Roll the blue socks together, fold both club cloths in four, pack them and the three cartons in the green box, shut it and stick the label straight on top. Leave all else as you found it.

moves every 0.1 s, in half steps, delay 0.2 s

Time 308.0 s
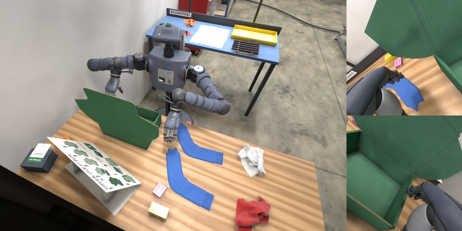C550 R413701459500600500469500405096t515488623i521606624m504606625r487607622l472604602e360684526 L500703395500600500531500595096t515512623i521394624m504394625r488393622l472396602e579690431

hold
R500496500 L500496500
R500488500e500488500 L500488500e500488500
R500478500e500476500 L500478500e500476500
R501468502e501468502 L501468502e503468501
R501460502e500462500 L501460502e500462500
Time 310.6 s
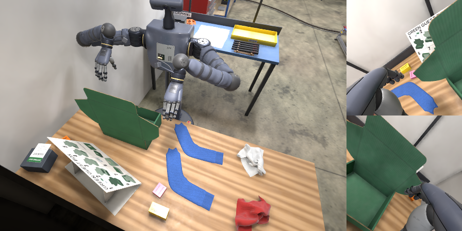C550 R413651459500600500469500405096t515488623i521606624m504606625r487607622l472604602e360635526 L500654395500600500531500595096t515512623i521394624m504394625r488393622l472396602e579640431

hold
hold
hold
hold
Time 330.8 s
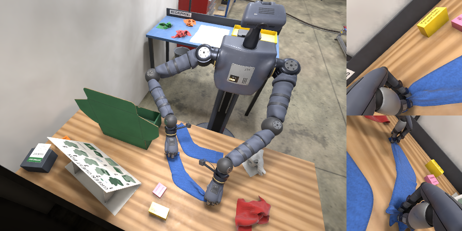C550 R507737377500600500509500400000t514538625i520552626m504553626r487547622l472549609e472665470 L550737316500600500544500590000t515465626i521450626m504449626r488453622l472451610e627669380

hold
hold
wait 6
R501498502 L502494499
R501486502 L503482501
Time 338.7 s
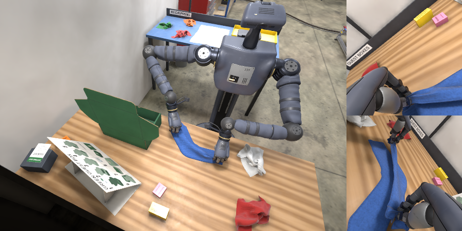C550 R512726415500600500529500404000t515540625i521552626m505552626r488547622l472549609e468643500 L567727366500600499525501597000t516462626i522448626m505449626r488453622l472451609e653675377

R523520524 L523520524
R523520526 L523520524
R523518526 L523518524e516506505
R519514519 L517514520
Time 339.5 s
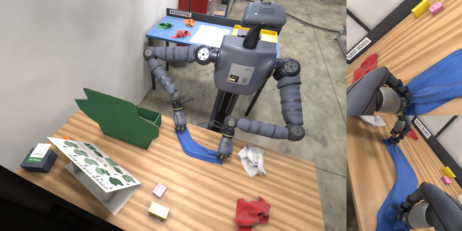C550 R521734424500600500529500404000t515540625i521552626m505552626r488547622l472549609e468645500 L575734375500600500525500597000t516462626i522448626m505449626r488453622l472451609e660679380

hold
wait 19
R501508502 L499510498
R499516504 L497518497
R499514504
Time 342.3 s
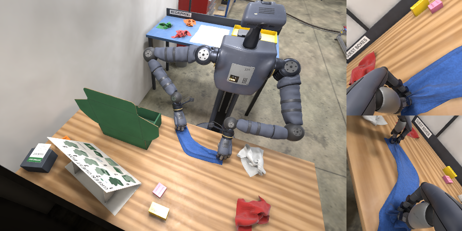C550 R521736425500600500529500404000t515540625i521552626m505552626r488547622l472549609e468646500 L575736375500600500525500597000t516462626i522448626m505449625r488453622l472451609e660680381

L499502498
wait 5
Rt505538479 Li497523489
Rt503526487i499487494m499498497r499507501l498507501 Lt503471486i498513494m499502497r499492501l498493501
Rt501498497i500509500m498515500r499519502l497518502 Lt500500497i500490500m499488500r499480502l497479502
Rt500475500i500525500m499526500r499529501l499531501 Lt499523499i500473500m499469501r499469502l499471501
Rt500467500i499528499r500528499 Lt500531500i500474500m500473500r500473499l502473499
Rt500471501i499525498m500516500r501517498 Lt500529500i499477498r501483498
Rt500488499i498519496m500512499r501509498l502508498 Lt500512500i499482497m501489499r501492498l502492498
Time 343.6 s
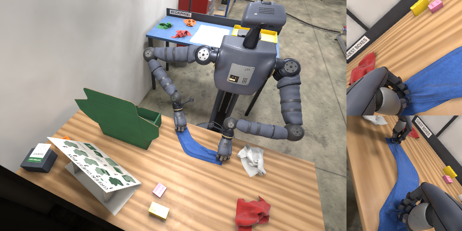C550 R521737425500600500529500404023t515530624i522566626m504570625r486569624l470572612e468646500 L574737375500600500525500597024t515471624i521433626m504430626r486430624l470428611e660680381

Rt500498500i499509498m500510499l502505498 Lt500502500m500495500
Ri500500501m500507499 Lt500498500i500498500m500499500
Ri501495502m500500501 Li501505501
Ri501494502m500497501l500501500
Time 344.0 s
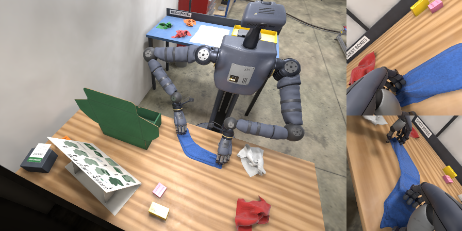C550 R521737425500600500529500404061t515511624i520588623m504585625r487582621l472584609e468646500 L574737375500600500525500597061t515490625i520411624m504416625r487417622l472416609e660680381

Rm500496501
hold
hold
R500492500t500503500i500497500m500497500r500497500l500496500 L500492500
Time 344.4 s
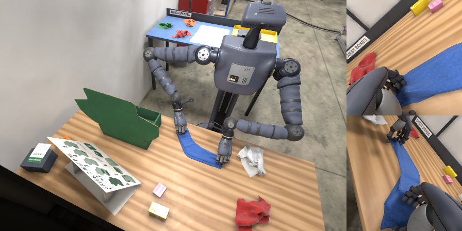C550 R521736425500600500529500404056t515511624i521582626m504583625r487582621l472585609e468646500 L575737375500600500525500597056t515488624i521417625m504417625r487417622l472416609e660680381

R500488500t500511500i500489500m500489500r500489500l500489500 L500480500500504500500
R500492500t501509499i500496499m500497499r500494500l500494500 L501470497500508500500
Rt500502500i500497500m500498500r500498500 L501464497500512500500
R501500502t500503500i500496500m500496500r500497500l500497500 L499468496500520500500e516472484
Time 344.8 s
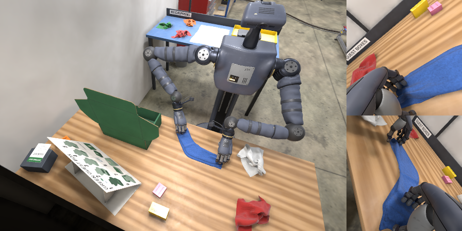C550 R521735425500600500529500404041t515519624i521575626m504575625r487575622l472577609e468645500 L574733374500600500528500596056t515488624i521417625m504417625r487417622l472416609e661679380

R499500503i500495500m500496500 L499474496500528500500e522468482
R499500503t500504500m500495500 L499484498500532500500
Rt501511498i500493499m500497499 L499490498500532500500
R501500502t500501500i500499500m500499500 L501490496500530500500
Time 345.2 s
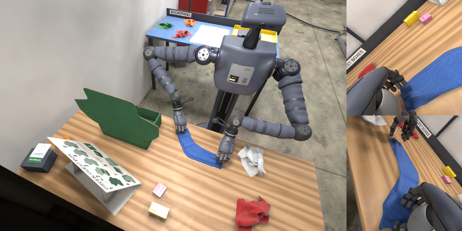C550 R520735425500600500529500404037t515521624i521572625m504573625r487573622l472574609e468645501 L574727374500600500543500590056t515488624i521417625m504417625r487417622l472416609e663674377

Rt500507499i500496500m500498500 L501492497501530502500
R499500503t499496501i500503500m500500501 L499492498501530502500
R499500504 L499490496500530500500
Ri500503500m500501500 L499492496500530500500
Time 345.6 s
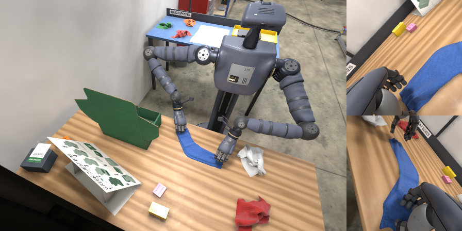C550 R520735425500600500529500404027t515527624i521568625m504570625r487572621l472574609e468645501 L574725373500600500566501575056t515488624i521417625m504417625r487417622l472416609e670669376

Rt500498500 L499492496500530500500e514470491
R501500502 L501492497500530500500
R499500503 L501490497500530500500
R499500503 L501492496502530499500
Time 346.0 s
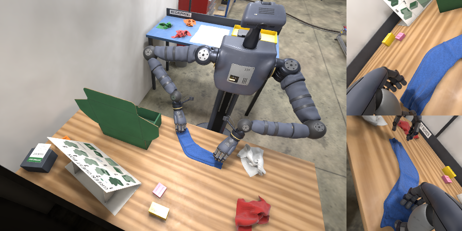C550 R520735426500600500529500404033t515523624i521571625m504571625r487572621l472574609e468645501 L574723372500600499581500558056t515488624i521417625m504417625r487417622l472416609e673663374

L499492496502532499500
L499492498500532500500
R499500503 L499492498500530500500
L501492496500530500500
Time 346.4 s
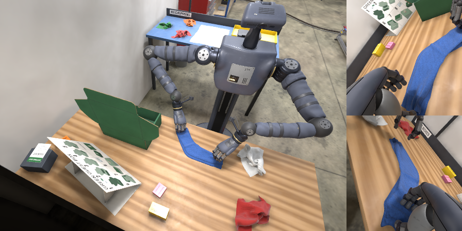C550 R520735426500600500529500404034t515523624i521571625m504571625r487572621l472574609e468644501 L574721372500600500593500537056t515488624i521417625m504417625r487417622l472416609e675657373

R501502502 L501490496501528502500
R501502502 L499492498501524502500
L500496500500518500500
R499500503 Le494484496
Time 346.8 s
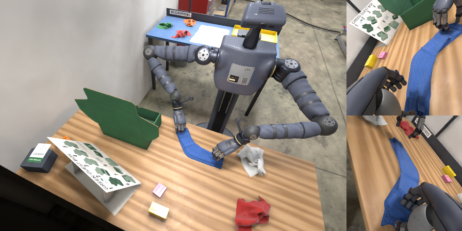C550 R520735427500600500529500404034t515523624i521571625m504571625r487572621l472574609e468644502 L574720371500600500598500518056t515488624i521417625m504417625r487417622l472416609e676653372

hold
L500500500
hold
hold
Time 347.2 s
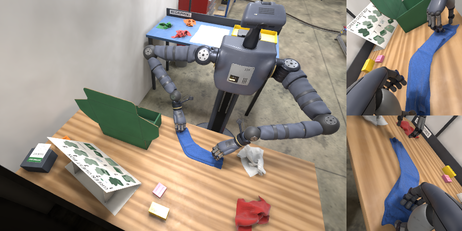C550 R520735427500600500529500404034t515523624i521571625m504571625r487572621l472574609e468644502 L574720371500600500599500513056t515488624i521417625m504417625r487417622l472416609e675650371

L507498502500504506500
R502502499 L515498508500506513500
R502504499 L525498511500508521500
R502504499 L532498513500510525500
R500504500 L534498514500510527500
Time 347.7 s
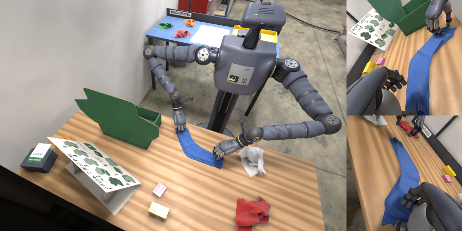C550 R520736427500600500529500404034t515523624i521571625m504571625r487572621l472574609e468644502 L576719372490600500599510508056t515488624i521417625m504417625r487417622l472416609e682652373

R499506498 L533500517500512527500
R499506498 L530500515500510525500
R500506500 L525498513499510523500e537492517
L522500510500508521500
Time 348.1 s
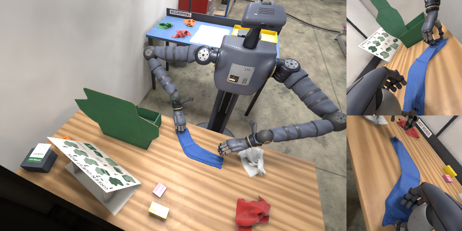C550 R520737426500600500529500404033t515523624i521571625m504571625r487572621l472574609e468645501 L583719376470596501596530501056t515488624i521417625m504417625r487417622l472416609e694652379

R500504500 L519500507499506517500
L514500504500504513500e528536529
Le513518515
R498506501i500502501m500501501
